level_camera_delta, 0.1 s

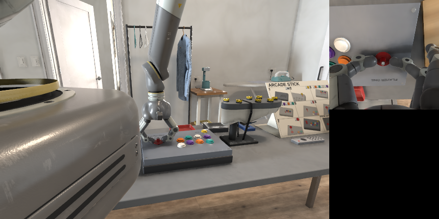R -33 305 611, 0 100 0, -99 0 -10, 26, tips 0 -28 158, 30 100 174, 0 22 160, -30 109 170. Base. Camera 377, 0 27 96, 100 2 0

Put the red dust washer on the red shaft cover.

R500507500500500500485t500502500i500500500m500498498r500501499
